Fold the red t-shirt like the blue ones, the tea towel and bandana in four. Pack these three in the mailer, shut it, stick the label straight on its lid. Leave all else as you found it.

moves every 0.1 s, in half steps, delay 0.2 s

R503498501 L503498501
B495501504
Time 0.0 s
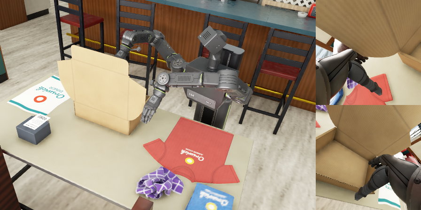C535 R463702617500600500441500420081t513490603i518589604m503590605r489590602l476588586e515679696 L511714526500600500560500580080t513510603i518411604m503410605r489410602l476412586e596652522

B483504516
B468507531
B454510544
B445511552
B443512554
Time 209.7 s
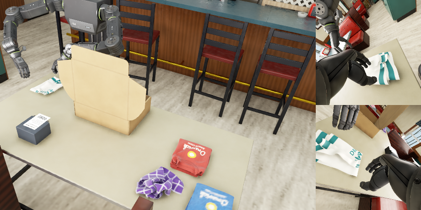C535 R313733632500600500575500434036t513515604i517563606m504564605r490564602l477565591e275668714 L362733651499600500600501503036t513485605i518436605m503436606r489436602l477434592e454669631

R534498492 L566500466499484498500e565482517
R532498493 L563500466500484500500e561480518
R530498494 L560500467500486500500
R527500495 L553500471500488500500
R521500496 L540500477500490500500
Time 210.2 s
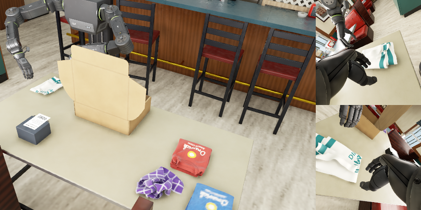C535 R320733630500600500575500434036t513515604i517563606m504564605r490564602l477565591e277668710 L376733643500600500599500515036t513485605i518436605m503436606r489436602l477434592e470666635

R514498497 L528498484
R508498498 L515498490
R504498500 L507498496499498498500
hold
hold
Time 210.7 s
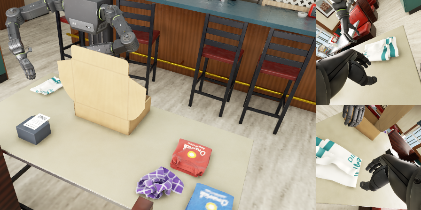C535 R323733629500600500575500434036t513515604i517563606m504564605r490564602l477565591e278668709 L382733640500600500598500520036t513485605i518436605m503436606r489436602l477434592e475664637

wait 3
R499498503 L499500503
hold
R499500503
hold
hold
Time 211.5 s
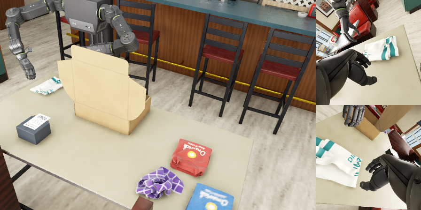C535 R323733629500600500575500434036t513515604i517563606m504564605r490564602l477565591e278668709 L382733640500600500598500520036t513485605i518436605m503436606r489436602l477434592e475664637

R506498504t500495500i500505499m500505500r500505500l500504500
R512498505502498504500t500489500i500511499m500511500r500511500l500510500
R525500510504496507500t500488500i500511500m500511500r500511500
R539502514507494510500
R552506518508492512500t500496500l500502500
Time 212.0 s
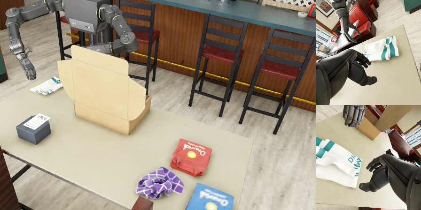C535 R323733629499600501575501434049t513509604i517570605m504571605r490571602l477573592e278668709 L382733640500600500598500520036t513485605i518436605m503436606r489436602l477434592e475665637

R558508522512490514500l500502499
R563512522513490516500e522490460
R560516526514488518500
R561522527514488518500 L499498503
R557524529514488518500
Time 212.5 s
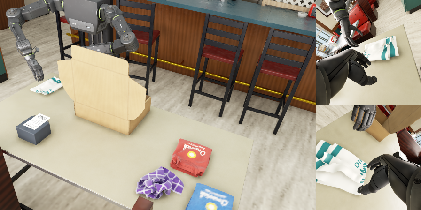C535 R334735633489599508579514440060t512503604i517575606m504576605r490576602l477575592e281666702 L382733640500600500598500520036t513485605i518436605m503436606r489436602l477434592e475665637

R557530532514486520500
R553534534516486523500
R546540533515484526500
R539544532515486526500 L501500502
R524546526513488520500
